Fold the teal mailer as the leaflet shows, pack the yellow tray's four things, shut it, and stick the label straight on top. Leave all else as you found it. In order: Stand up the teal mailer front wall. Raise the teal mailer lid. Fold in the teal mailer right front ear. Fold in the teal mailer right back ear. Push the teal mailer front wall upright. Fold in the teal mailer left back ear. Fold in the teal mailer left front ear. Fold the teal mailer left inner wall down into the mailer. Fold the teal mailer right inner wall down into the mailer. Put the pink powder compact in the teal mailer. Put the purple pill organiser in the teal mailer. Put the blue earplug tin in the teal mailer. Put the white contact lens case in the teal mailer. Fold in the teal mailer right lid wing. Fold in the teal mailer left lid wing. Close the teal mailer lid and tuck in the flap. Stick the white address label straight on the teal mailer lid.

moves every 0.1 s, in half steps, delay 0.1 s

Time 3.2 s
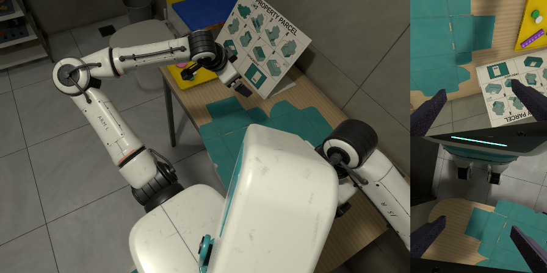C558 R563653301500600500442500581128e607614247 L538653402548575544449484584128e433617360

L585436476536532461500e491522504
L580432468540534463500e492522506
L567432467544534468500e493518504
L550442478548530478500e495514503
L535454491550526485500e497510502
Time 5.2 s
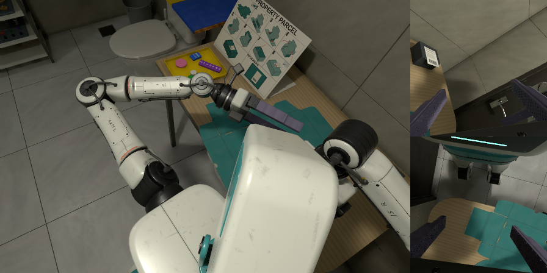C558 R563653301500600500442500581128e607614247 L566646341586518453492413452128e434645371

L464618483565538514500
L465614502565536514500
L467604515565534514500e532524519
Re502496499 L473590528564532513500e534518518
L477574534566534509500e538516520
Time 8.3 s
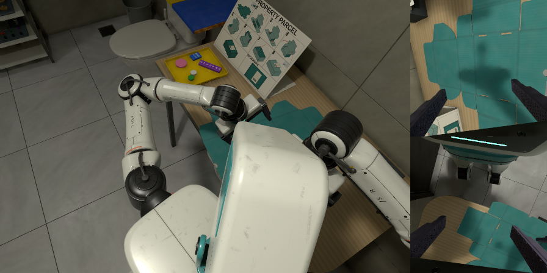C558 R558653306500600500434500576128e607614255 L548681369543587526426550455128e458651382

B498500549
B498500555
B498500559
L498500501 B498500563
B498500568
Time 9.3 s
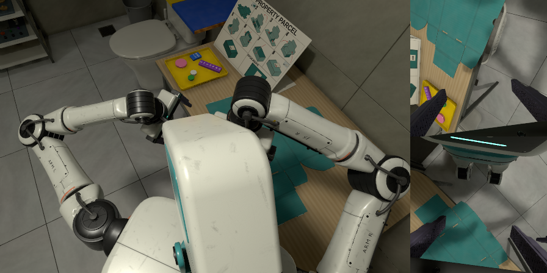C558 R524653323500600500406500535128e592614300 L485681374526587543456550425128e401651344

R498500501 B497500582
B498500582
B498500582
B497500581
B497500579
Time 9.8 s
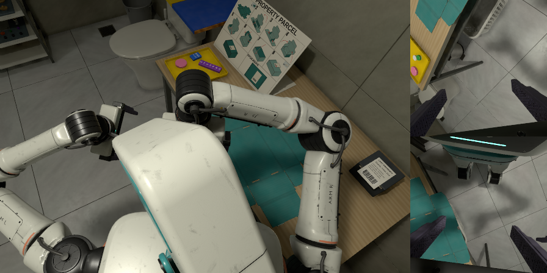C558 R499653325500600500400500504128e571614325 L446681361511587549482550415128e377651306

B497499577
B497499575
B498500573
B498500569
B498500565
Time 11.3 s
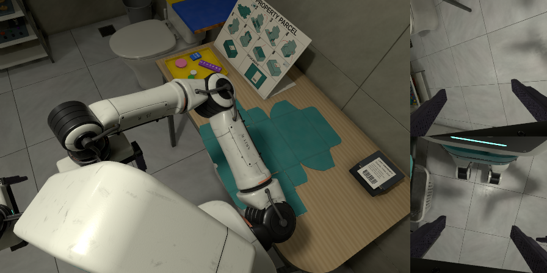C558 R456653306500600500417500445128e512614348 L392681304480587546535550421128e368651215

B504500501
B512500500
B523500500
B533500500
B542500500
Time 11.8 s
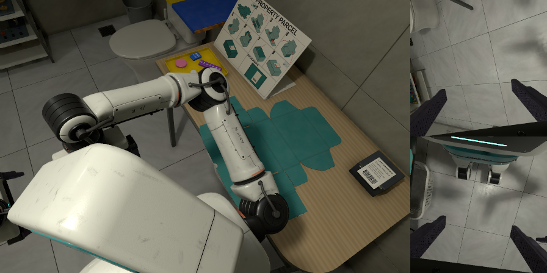C558 R452653311500600500417500444128e508614352 L388681310480587546535550421128e366651219

B550500500
B557500500
B561500500
B564500501
B565500501
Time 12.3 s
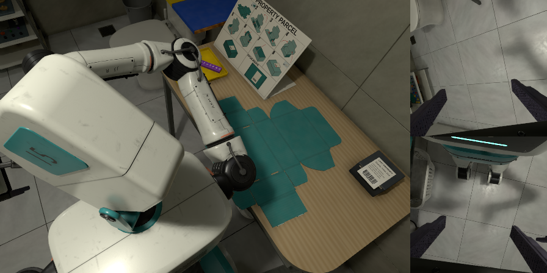C558 R435653337500600500417500445128e493614376 L371681335480587546535550421128e350651243

B564500500
B562500500
B558500500
B552500500
B544500500
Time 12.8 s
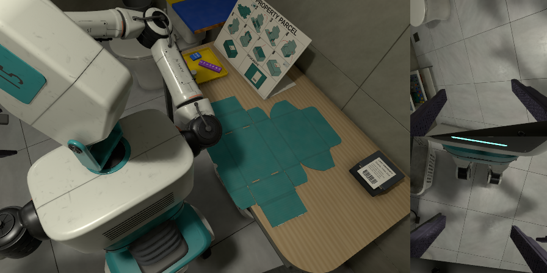C558 R416653366500600500417500444128e473614406 L352681364480587545535550421128e330651272

B535500500
B526500500
B516500500
hold
B500500497
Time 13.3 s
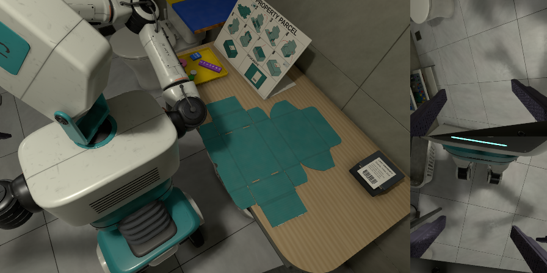C558 R407653379500600500417500444128e463614421 L343681377480587545535550421128e320651287

B499500490
B499500483
B499500476
L501500502 B500500470
B500500464
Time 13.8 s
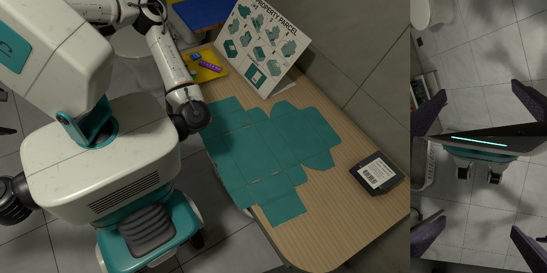C558 R412653380500600500414500450128e468614420 L348681383483587547530550419128e319651293

B499500458
B498500453
R502500499 B498500447
B498500442
R501500502 L501500502 B498500438
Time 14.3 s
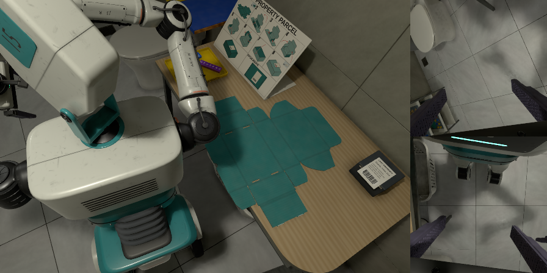C558 R426653387500600500405500468128e490614413 L364681403493587549513550414128e317651322

B498500434
B498501430
B497501426
B497500424
L502500499 B497500422
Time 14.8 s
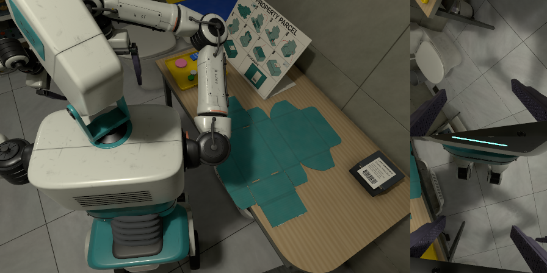C558 R447653391500600500400500496128e516614399 L391681423507587549489550414128e325651359

B498500420
B498500418
B497500418
R502500499 B497500418
B497500419
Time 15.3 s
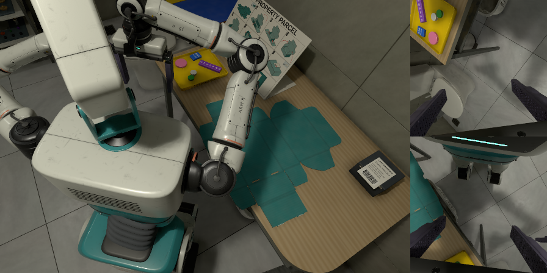C558 R471653388500600500404500527128e539614374 L428681436522587545463550422128e345651396

B497500420
B497500421
B497501423
B498501425
B498500428
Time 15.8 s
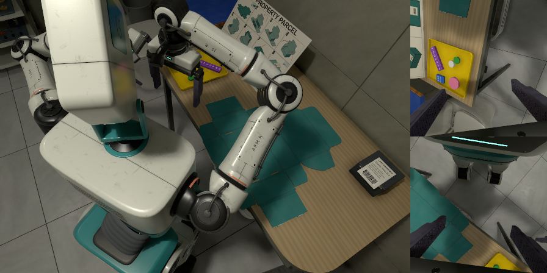C558 R490653380500600500415500552128e551614350 L462681438533587537443550435128e368651420

B498500432
R500500500 B498500437
B498500441
B498500446
B498500451
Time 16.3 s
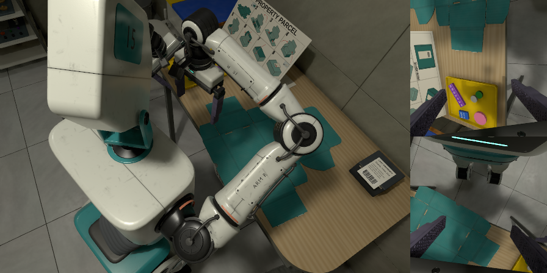C558 R506653367500600500432500573128e557614319 L495681430542587527427550453128e403651439

B498500456
L498500501 B499500462
B499500468
R498500501 L498500501 B499500474
B499500481
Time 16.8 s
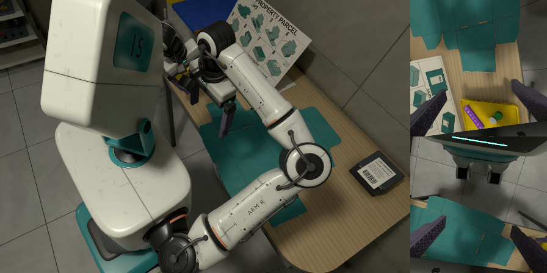C558 R513653359500600500443500582128e556614304 L510681423545587521421550463128e420651445

B500500488
L498500501 B500500494
hold
hold
hold
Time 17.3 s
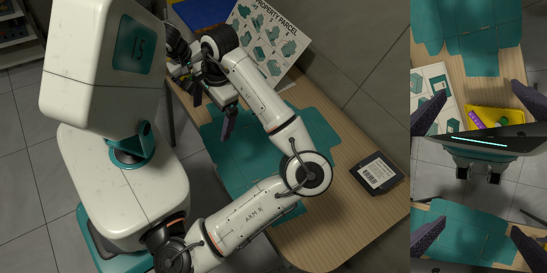C558 R514653357500600500445500583128e556614302 L512681422546587520421550465128e423651445

hold
B499500498
B493500488
B486500476
B483500472
B488500481
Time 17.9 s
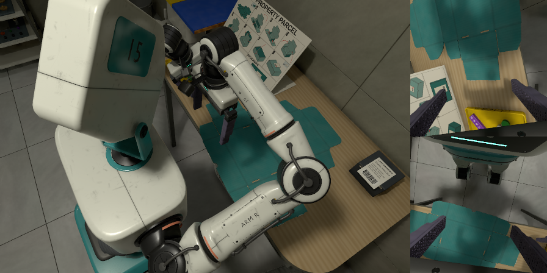C558 R512653352500600500449500586128e551614293 L514681416547587517419550469128e427651444

hold
hold
hold
hold
hold
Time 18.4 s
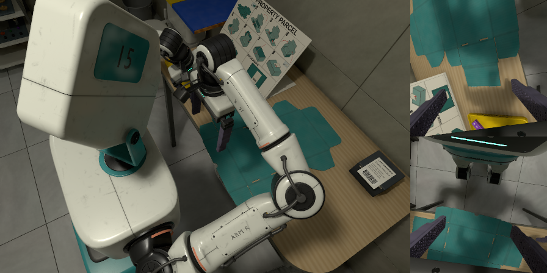C558 R512653350500600500451500587128e550614292 L515681414547587517418550471128e427651444

hold
R530518494506514498460e513494462 L532516512500502500460
R562534488511530498460e524488424 L564532524500504500460
R575540483513534498460e524492417 L578538527500506500460
R571538484515534497460e523508427 L577536528502506499460
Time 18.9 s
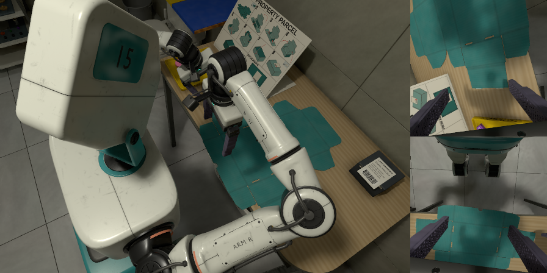C558 R521658348502600505464496593107e553613284 L524685417547587515418549472108e431653444

R569538485514534496460 L575534529502506499460
R570538486512534497460 L576536531500506500460
R572540485512534497460 L576536531502506499460
R571538484512534497462 L577536528501504497462
R571538484512534497500 L577536528501504497500
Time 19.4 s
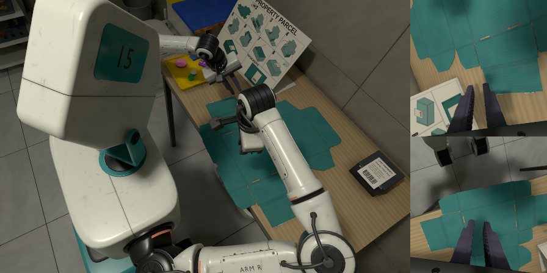C558 R540669344508598516496484599008e559619265 L545695426548587513416549477008e444658442

R571538484514534496500 L571532527502506499500
R571538484514534496500 L543520517
R571538484512534497500 L513506506
R571538484512534497500
R573538483512534497500
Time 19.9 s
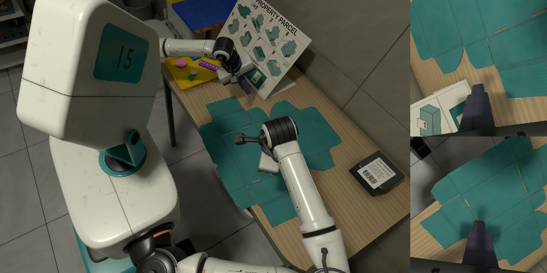C558 R560680340518595524527471592000e562627252 L557701430548587512415549480000e453661440

R573538483514534496500
R573538483514534496500
R573538483514534496500
R573538483512534497500
R573538483512534497500
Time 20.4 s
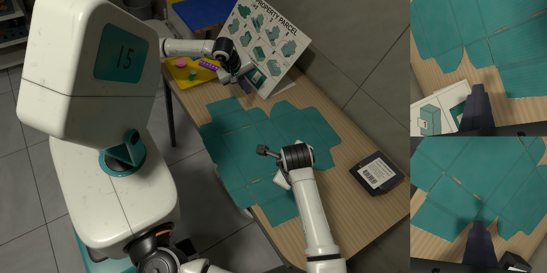C558 R581691335530591528554459574000e562636242 L557701430548587512416550480000e453661440

R573538483514534496500
R571536481514534496500
R567534481511532495500
R541522489508520497500
hold
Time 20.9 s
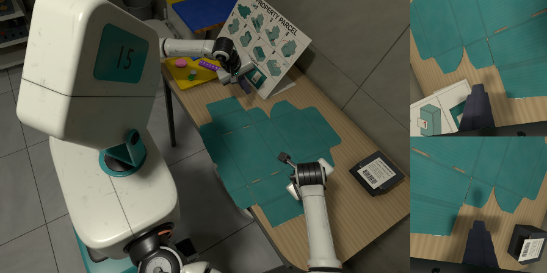C558 R600701330541587527572451549000e562643237 L557701430548587512416550480000e453661440

hold
hold
hold
hold
R504536502 L506536501
R509572503 L511572502
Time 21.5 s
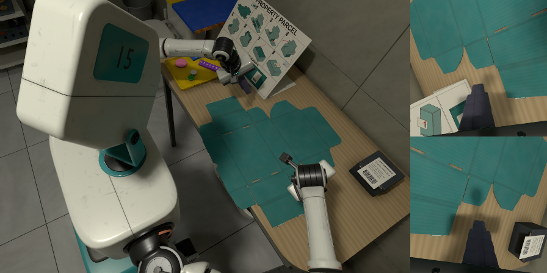C558 R600702330542586528572450547000e562643237 L557702430549587512416550480000e453661440

R512584504 L512584504
R509574503 L509572503
R503552501 L504552502
R500532500 L500532500
R500514500e502498503 L500514500
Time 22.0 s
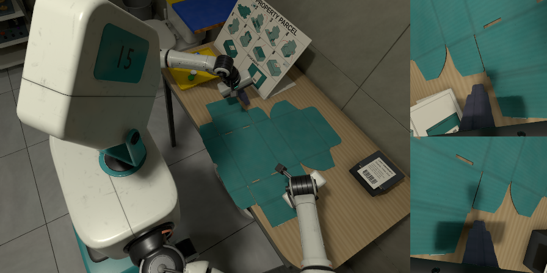C558 R603721331542587528572450548000e563651239 L559721431548587512416550480000e453669438

hold
hold
R500510500
R500514500
hold
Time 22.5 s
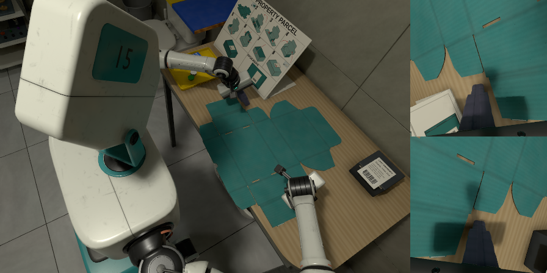C558 R603721331542586528572449547000e563651239 L559721431549586512416550480000e453669438

hold
R488510493 L487506494
R476508490 L476506490
R468506485 L467506483
R467506483 L465506480499498503500
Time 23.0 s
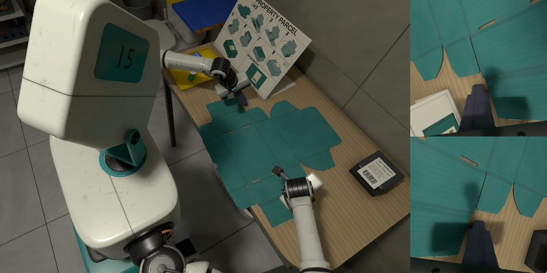C558 R600721330543586528572449547000e563651237 L557721430549586512416551480000e451669439

R473506482498498504500 L465506480
R477506484498496501500 L467508479499498503500
R479508483498496501500 L467508479498496501500
R477508484498496504500 L466508477
R479508483498496504500 L466508477499496503500
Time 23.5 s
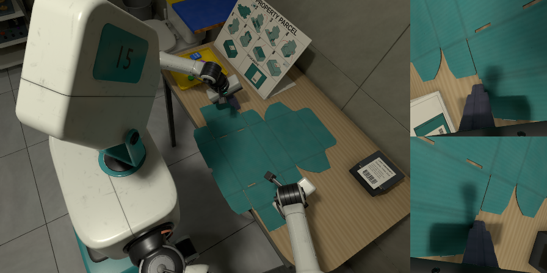C558 R594721326542586530570449549000e561651232 L548721425549586513417551477000e445669440

R479508483498496501500 L466508477
R479508483498496501500 L466508477498496504500
R479508483497496502500 L466508477498496504500
R479506483498496504500 L466508477
R479506483498496504500 L466508477498498504500
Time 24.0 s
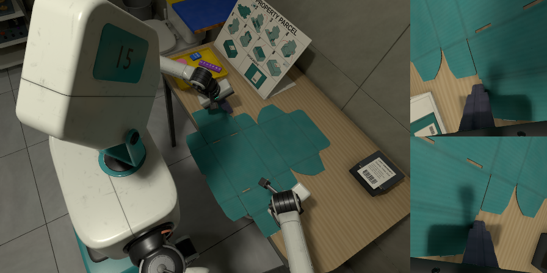C558 R589721322541586531568449552000e559652227 L540721419549586515418551474000e439669441

R477506484497496502500 L466508477499496503500
R477508484 L466508477499496503500
R479508483498496501500 L466508477
R479508483 L468510478499498506500
L478510486
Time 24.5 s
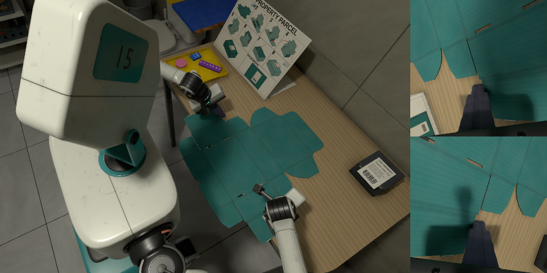C558 R584721318540586532567449554000e556652223 L531721413549585517419552472000e435669442

R494508494
L495510496498500504500
hold
R498504497498500504526 L496506498498500504526
R499486498502504511500 L499488498491496504500
R499470498507508517500 L499472498482492505500e501478504
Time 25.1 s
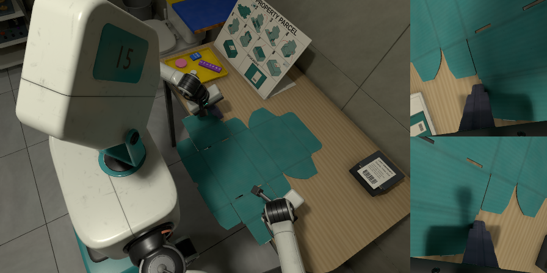C558 R583721318539586532567449554000e555652222 L530721412548586517419551471000e434669442

R489472495511512524500 L491472494473486503500
R478486488515516529500 L478486488469482504500
R474494486515518529500 L474494486468482502500
R475494488515518529500 L476494485468484502500
R475496488513516530500 L476494485466484503500
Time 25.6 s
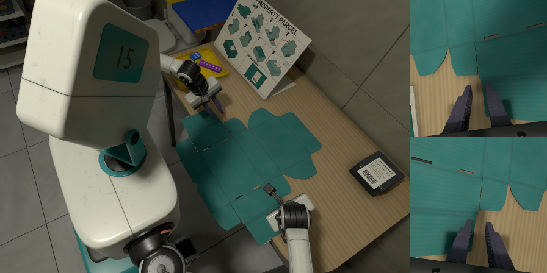C558 R579716315523590538583462540026e551650216 L526716410544590501423538449026e429666443

R475496488513516530500 L476496485466484503500
R475494488515516529500 L476494485469484504500
R474494486515516529500 L476494485469484504500
R475494488515516529500 L478494486468482502500
R475492488515516529500 L477494487468482502500
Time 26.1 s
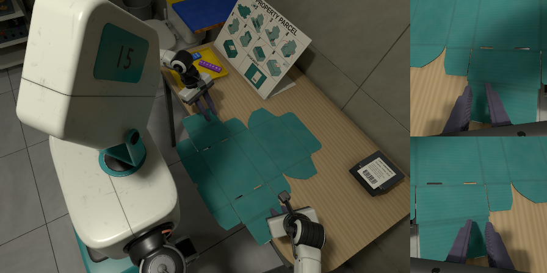C558 R572714312504588547596484521026e545651208 L519714406543588479432516429026e419663442

R475492488515518529500 L477492487466484503500
R475494488513518530500 L477492487467484505500
R476494490513516530500 L478492486469484504500
R476492490515516529500 L478492486468484502500
R475492488515516529500 L477492487468484502500
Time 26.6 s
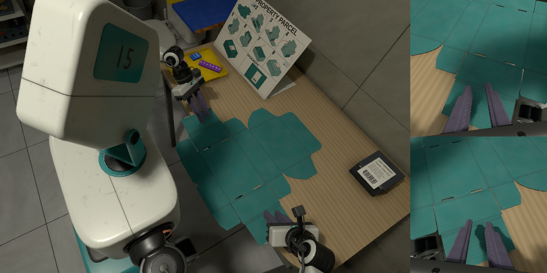C558 R565712308489580559599510504026e538652202 L513712402545580460445490417026e408660441

R478490488515516529500 L478490488468484502500
R478490488515516529500 L479490487467484505500
R478492488515516529500 L478492488467484505500
R478492488515516529500 L477492487468482502500
R478492488515516529500 L479494487468482502500
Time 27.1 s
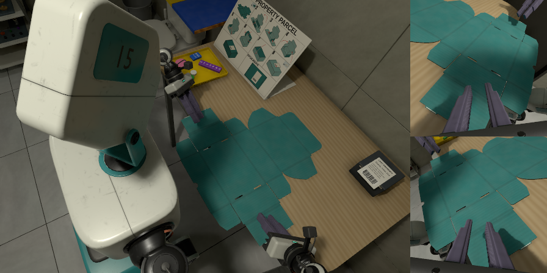C558 R559710305479566572592537492026e530652196 L506709398551566445459462417026e398654437

R479494490513516530500 L479494487469484504500
R480496492514518532500 L482496488469484504500
R478498493515518529500 L484498487468484502500
R479500495515516529500e476504490 L484500487468484502500e492494496
R482504495515516529500 L484504487466484503500
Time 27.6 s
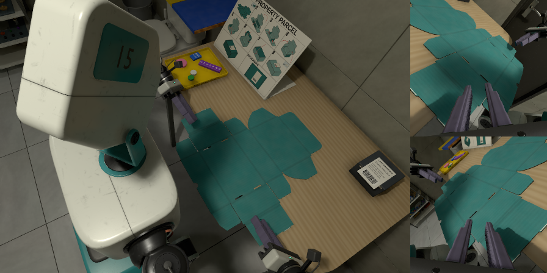C558 R553708302476549584576564484026e523651192 L501708395559549436474437427026e391648434

R482504495515516529500 L487504487468482502500
R479506495515516529500 L485504488469482504500
R481504496515516529500 L486506486467484505500
R482504495515516529500 L487506487468484502500
R484506494515516529500 L488506489468484502500
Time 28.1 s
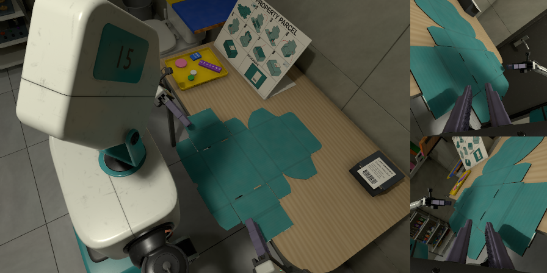C558 R547709301480528594549586485026e518651190 L497709391570529434488414450026e388646432

R484506494515518529500 L485506488468484502500
R484506494513518530500 L485506488469484504500
R482506495513516530500 L488504489469484504500
R484506494513516527500 L488506489466484503500
R484508494515516529500e515498504 L486508490466482503500
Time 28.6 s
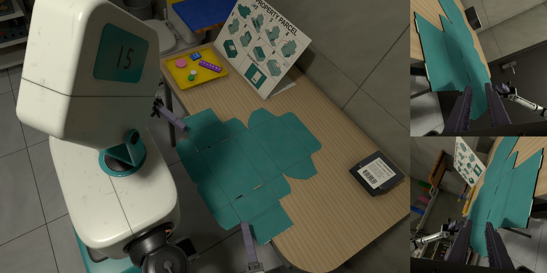C558 R543711299489512599523597490026e517651189 L493711388579513440496403474026e389648432

R487514494515516529500e529500512 L487514492469484504500
R494538499510512522500e551514521 L497536495478488503500
R504558507506508513500 L506558501485492503500
R518546524 L527548504493496500500
R530524538501500502500e539530529 L548526504
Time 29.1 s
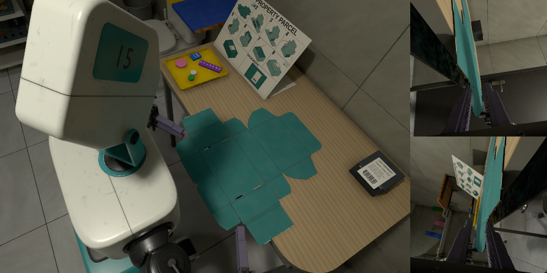C558 R541719299501500600501600500026e527655194 L492719387586501449500400499026e393656435

R533510545e527526523 L558510504
R532504544 L555502504
R521500527 L534498504
R508500509 L511500502
hold
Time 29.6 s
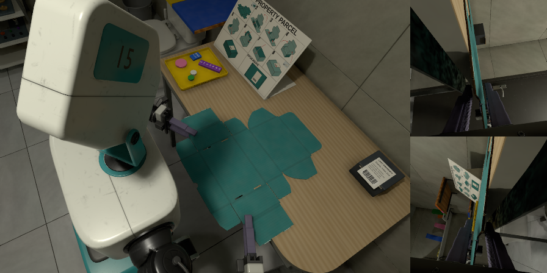C558 R549722309500499600500600501026e536661200 L504722388586500449500400500026e400665437

hold
R500500500500502500474 L500500500500500500474
hold
hold
hold
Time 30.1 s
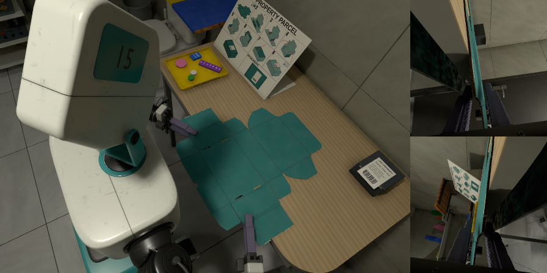C558 R549722309501500600500600500016e536661200 L505722388586500449500400500026e400665437

hold
hold
hold
hold
R497482499493500514500 L496484498491500516500
R494464499483500528500 L495464496484500530500
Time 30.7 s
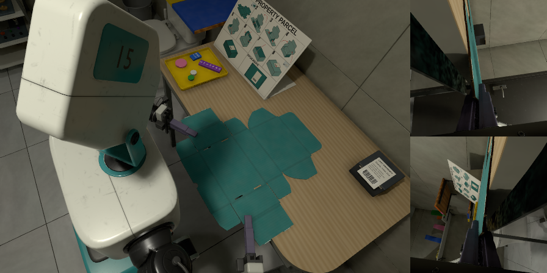C558 R549722309501500600499600500003e536661200 L505721388586500449501400501003e400665437

R493456497481500532500 L493458497482500534500
R496456498483500533500 L496458498481500532500
R500458500483500533500 L500460500481500532500
R501460502483500533500 L503460501482500534500
R504462502483500536500 L507462503482500534500
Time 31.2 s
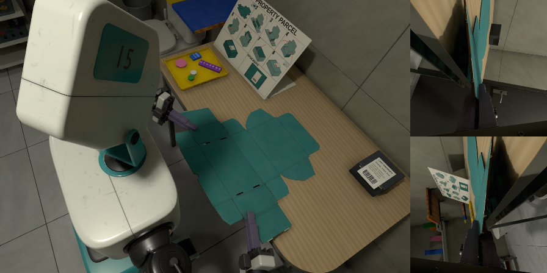C558 R548710309499518598469594482003e523651192 L504710387583518447531406517003e391651434

R506464506483500536500 L508466504480500535500
R509468506481500537500 L509468506480500535500
R512468507481500537500 L511468505480498535500
R513470508483500536500 L513470506480500535500
R513472508483500536500 L516472506479500533500
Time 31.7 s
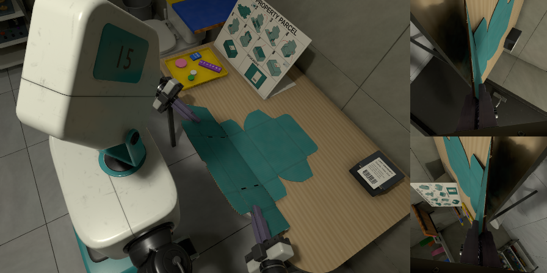C558 R551700310491534594443575467003e519645190 L506700389575533443558425532003e388644432

R516474509481500537500 L517474508477500534500
R517476510481498537500 L517476508478500536500
R521478513483498536500 L520478508480500535500
R522480514483500536500 L523482513479500533500
R520484515483500536500 L524484515479498533500
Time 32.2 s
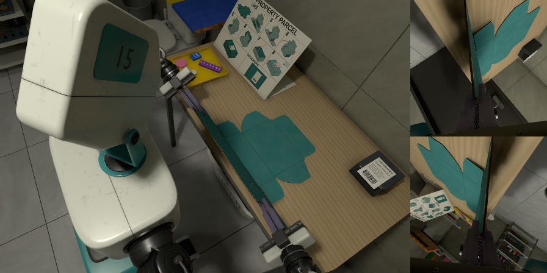C558 R556693313478545586423547456003e527648194 L511693392562545436577453543003e394649436

R523486516483500536500 L525486512479498533500e556558518
R524488515483500536500 L527488511479500533500e564550517
R524492515485500534500 L527492511481500532500
R524496515483500533500 L528496513481500532500
R526498517485500534500e548520550 L528498513479500533500
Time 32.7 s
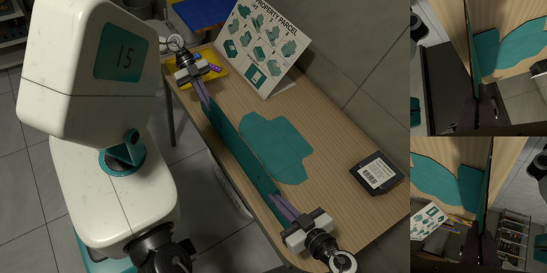C558 R563690317463550578414512451003e540658204 L518690396547551428587488548003e410664440

R526500517485500534500 L528502513479498533500
R526502517483500533500 L528504513480498531500
R523506516483502533500 L526506514480500531500
R524510515485502534500 L525508512481500532500
R524512515483502533500 L525512512481498532500
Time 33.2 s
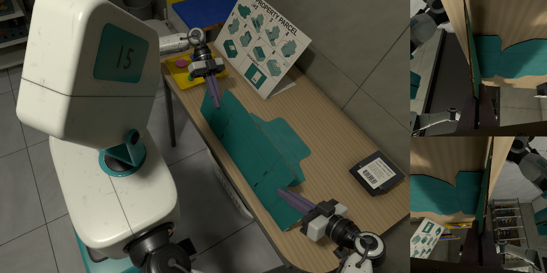C558 R570690321447549569415476452003e553663219 L526690400531549419585524547003e430671441

R523514516483502533500 L525516512481498532500
R523518516483502533500 L524518510481498532500
R522522514483502533500 L524522510481498532500
R521522513483502533500 L523524509480498531500
R518522512484502530500 L520522508483498528500
